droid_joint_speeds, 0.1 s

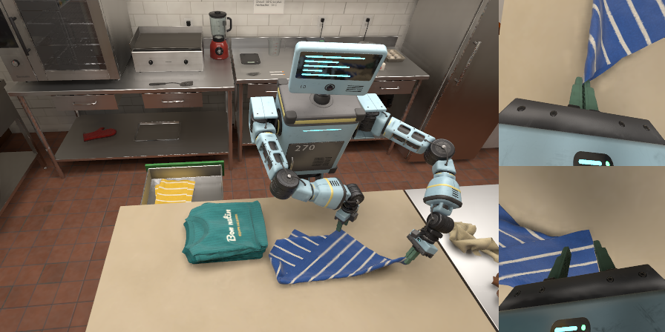R joints 93 -3 -104 87 78 -76 58, 366 95 874, 2 1 -100, -58 82 0, 43. L joints 99 49 -112 75 -60 43 -85, 573 299 886, 23 -44 -87, -96 2 -26, 2. Torso joints 490. Base. Camera 1169 -465 2004, -74 11 -67, 12 99 3

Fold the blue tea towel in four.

[-0.06, -0.02, 0.06, -0.04, -0.06, -0.06, 0.63, 0.60, 0.00, 0.00, 0.00, 0.00, 0.00, 0.00, 0.00, 0.97, 0.000, 0.000, 0.000, 0.00]
